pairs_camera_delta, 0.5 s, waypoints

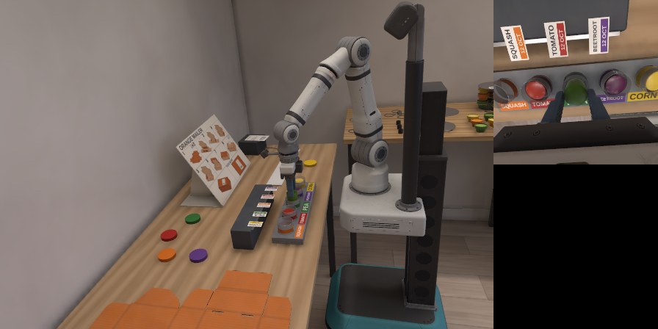R 163 94 1346, 13 91 40, 27 -42 87, 39. Base. Camera 730, -13 -91 -39

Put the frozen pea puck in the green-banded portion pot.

position x=+4 y=+17 z=+7 rotation rx=+0.0 ry=+0.0 rz=+0.1 grip=+15 | base forward=+0 left=+0 turn_left=+0.0
